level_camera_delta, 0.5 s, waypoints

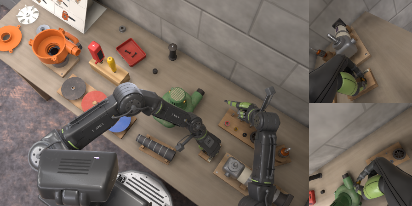R 248 1150 432, -73 48 49, 64 74 21, 0, tips 15 35 124, 16 56 125, 7 45 63, -10 43 56, -22 42 51. L 159 1324 274, 0 100 1, -79 0 61, 0, tips 15 -35 124, 16 -57 125, 7 -44 74, -10 -41 65, -22 -39 59. Base. Camera 1363, -5 93 36, 100 5 0

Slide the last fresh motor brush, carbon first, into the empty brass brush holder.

R478515494493497517499t501512496i502488495m500499501r500500500l500500500 L499490500501501500499t501485495i502513495m500500495r500500494l501499495 B500500500
